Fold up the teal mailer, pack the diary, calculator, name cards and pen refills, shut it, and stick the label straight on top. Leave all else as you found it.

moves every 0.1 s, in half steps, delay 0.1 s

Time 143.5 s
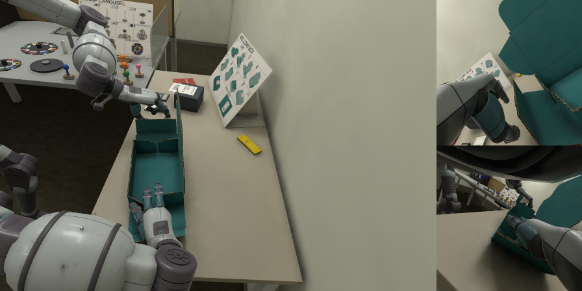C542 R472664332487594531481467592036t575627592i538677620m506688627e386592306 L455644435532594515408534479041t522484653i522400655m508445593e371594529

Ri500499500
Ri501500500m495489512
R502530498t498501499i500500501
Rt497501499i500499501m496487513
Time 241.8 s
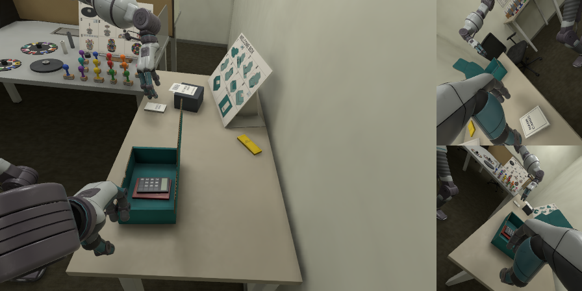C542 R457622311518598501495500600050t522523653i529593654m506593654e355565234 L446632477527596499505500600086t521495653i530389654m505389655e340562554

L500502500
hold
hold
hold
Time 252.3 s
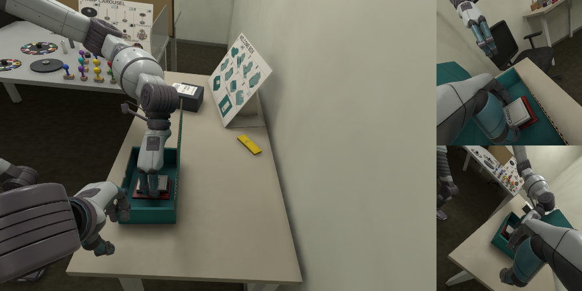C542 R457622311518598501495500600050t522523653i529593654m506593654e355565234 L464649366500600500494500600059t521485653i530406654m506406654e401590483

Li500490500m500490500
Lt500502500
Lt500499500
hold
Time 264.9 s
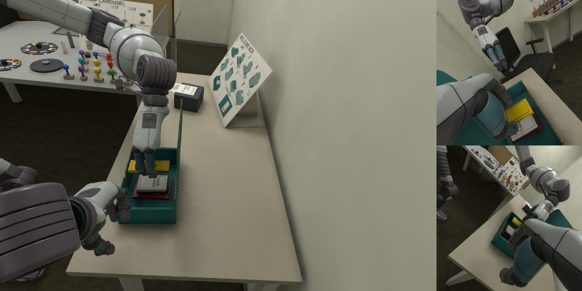C542 R457622311518598501495500600050t522523653i529593654m506593654e355565234 L463630366500600500494500600035t521474653i530419655m506419654e404582486

L506556502
L504572502
L504560500
L500546498
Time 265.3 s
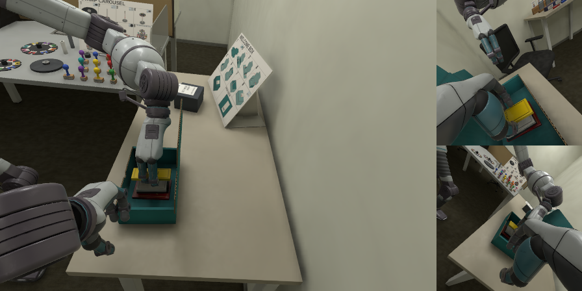C542 R457622311518598501495500600050t522523653i529593654m506593654e355565234 L464641366500600500494500600035t521474653i530419655m506419654e402586484

L500530498t501488498i499507498m501504499
L500516500t500496500i500503500m500501500
L500506502t500501500i500499500m499500500
Lm500499500
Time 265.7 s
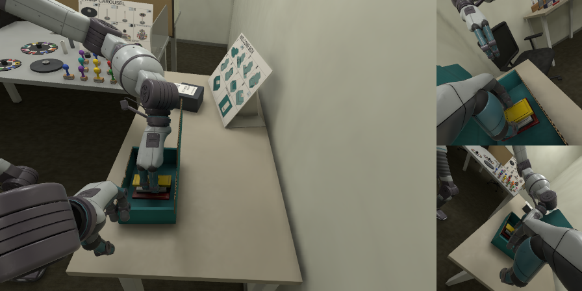C542 R457622311518598501495500600050t522523653i529593654m506593654e355565234 L464646366500600500494500600036t521475654i530419655m506418655e401590483

Li500499500
Lt500500499i500499500m500499500
Lt500503500i500496500m500497500
Lt500506500i500490500m500491500
Lt500508500i500483500m500488500
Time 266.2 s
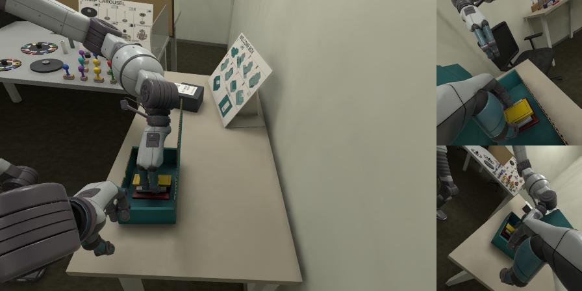C542 R457622311518598501495500600050t522523653i529593654m506593654e355565234 L464647366500600500494500600042t521478653i530416655m506415655e401590483

Lt500505500i500488500m500489500
Lt501501500i500495500
Lt501498500i500501500m500498500
Lt500497500
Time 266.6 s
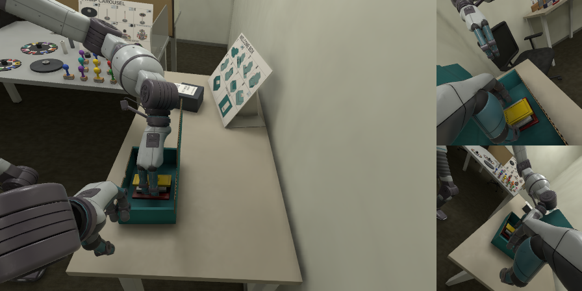C542 R457622311518598501495500600050t522523653i529593654m506593654e355565234 L464647366500600500494500600059t521482653i530403655m506403655e401590483

hold
hold
Lt500499500
hold
L500498500
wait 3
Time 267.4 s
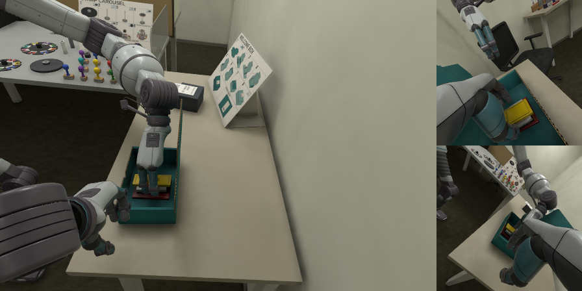C542 R457622311518598501495500600050t522523653i529593654m506593654e355565234 L464646366500600500494500600057t521480653i530404655m506403655e401590483

R505466522502524506500t500501500i500499500m500498500 L500476500e508484506
R512430546503546514500t500505500i500496500m500495500 L500450500
R514406559505558516500t500508500i500492500m500492500 L500432502
R514412559505558516500t500511500i500490500m500490500 L496438506500502500500t500501500i500499500m500499500
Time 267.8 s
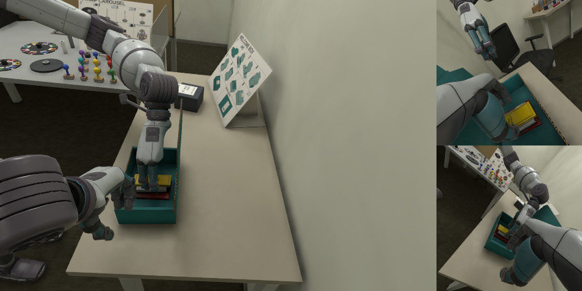C542 R458613317511599499515499599045t522525653i529591654m506590654e356564234 L464640366500600500494500600057t521480653i530404655m506403655e402587484

R514418559505558516500t500510500i500489500m500489500 L499446520498504492500
R518424563505556514500t500510500i500489500m500489500 L497456538497508482500t500502500i500498500
R523432573504552508500t500510500i500490500m500495500e545484520 L498470562495512470500t500504500i500497500m500497500
R525440583502548502500t499509500i500496500m500495500 L497478578493514462500t500501500i500499500m500499500
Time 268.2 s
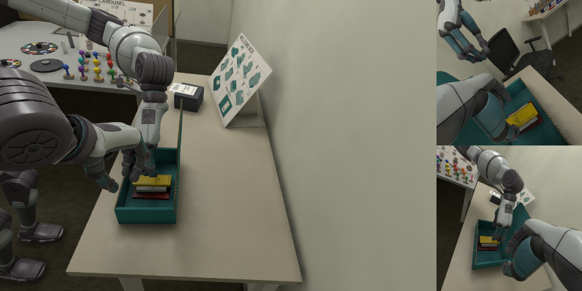C542 R461597329500600499553500585018t522538653i529577655m506576655e362560236 L464629371509600499498501600059t521482653i530402655m506402655e401583490

R525446589500546500500t499503500i500495500m500495500 L495484588492516458500t500504500i500496500m500496500e442494604
R527452591500544500500t500503500i501495500m500495500 L495486588492516456500t500501500i500499500m500499500e436492603
R531452589500544498500t500504500m500495500 L497484588492516456500t500504500i500496500m500496500
R533456589500544498500i500495500m500495500 L497488586492516458500t500501500i500499500m500499500
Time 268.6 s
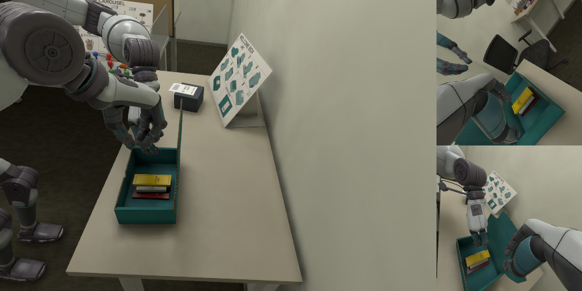C542 R466586347499600500578500563006t521544653i530570655m506571655e374558244 L464625389538592491510505599065t521485653i530399655m506399655e390582510

R539464587498540498500t500504500i500495500m500495500 L499488588492516458500t500504500i500496500m500496500
R547474586498536500500t500505500m500496500 L499488588492516458500t500501500i500499500m500499500
R559486582498530500500t500503499i500498499m500499499 L499488590492516458500t500504500i500496500m500496500
R567496579498526498500t501511496i499492497m500496498e575496587 L499488588492516458500t500501500i500499500m500499500
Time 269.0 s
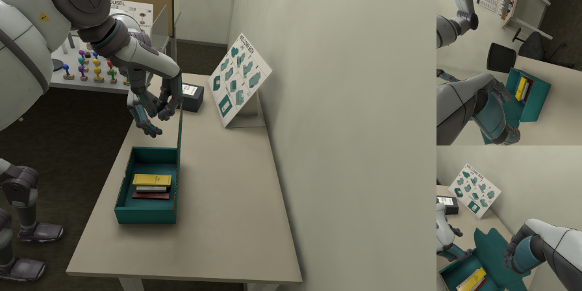C542 R474579365499600501592500539000t521549653i530566655m506565655e391558258 L464622406562576482523505597071t521487653i530396655m505396655e374580528

R569500575498524498500t502520492i499486494m500493496e569494587 L499490586492516458500t500505500i500496500m500496500
R565502570500522498500t502514495i499490496m500495498e561494586 L499492580494516460500t501507500i499494500m500493500
R544502546500514498500t501505499i500495499m500499501 L502494554497510472500t501508500i499492500m500492500
R519502519t501500500i500498500m500501501 L503498522
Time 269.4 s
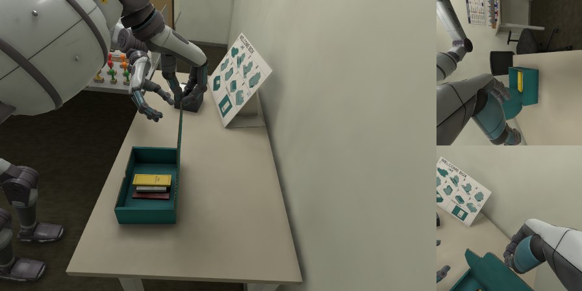C542 R488579380500600500597500524000t521552652i530565654m506562653e405557276 L464619423578555471534500594083t521494653i530391655m505390655e357577541

Lt500503500
Ri500498499
R500502498500500500500
hold
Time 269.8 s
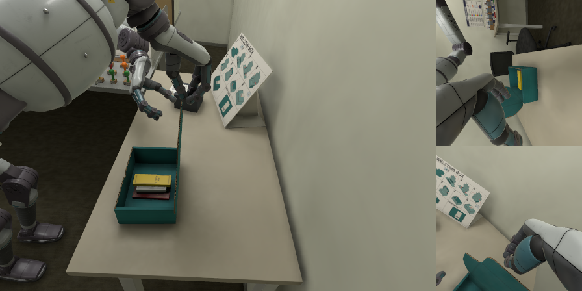C542 R489579381500600500597500523000t521550653i530565655m506563654e406557279 L465618423579553471535500594091t521498653i529387655m505387655e354577542

Rt500502499 L500500504
hold
L500500500
hold
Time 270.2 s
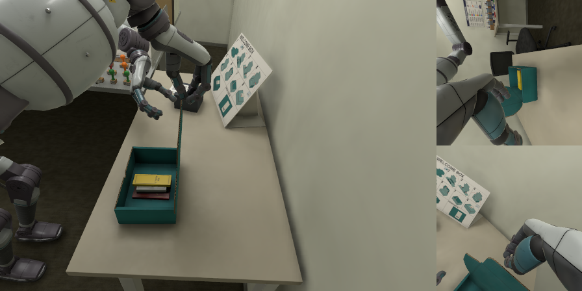C542 R489579381500600500597500523000t521550652i530565655m506563654e407557280 L465618424579553471535500594091t521498653i529387655m505387655e354577542

hold
hold
B500498500
B500493500
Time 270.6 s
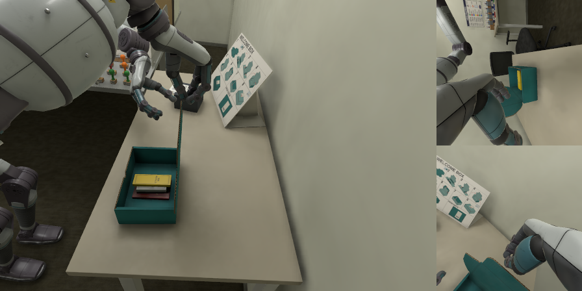C542 R489579381500600500597500523000t521550652i530565655m506563654e407557280 L465619424579553471535500594091t521498653i529387655m505387655e354577542

B499485500
B499476500
B498470500
B498468500
